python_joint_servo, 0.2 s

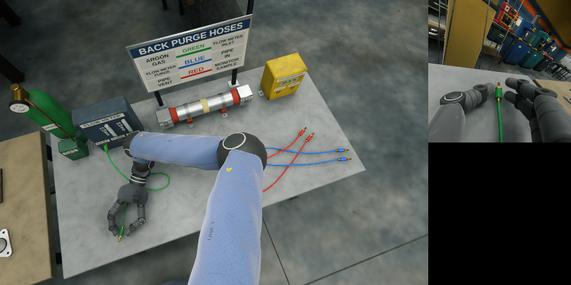R joints 61 40 -100 80 -68 53 52, 531 -141 28, -66 67 -34, 53 73 43, 20, tips 0 -22 176, 15 20 178, -15 21 178. Torso joints 879. Base. Camera 326 -429 992, 35 -17 -92, -45 -89 -1
arm.servo_j([1.068, 0.698, -1.747, 1.404, -1.194, 0.918, 0.906])
arm.gripper.move(0.020)
arm.move_thumb(0.000, -0.022, 0.176)
arm.move_index(0.015, 0.020, 0.178)
arm.move_middle(-0.015, 0.021, 0.178)
torso.move(0.879)
base.move(0.000, 0.000, 0.000)

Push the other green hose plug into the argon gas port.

arm.servo_j([1.064, 0.695, -1.748, 1.399, -1.191, 0.915, 0.904])
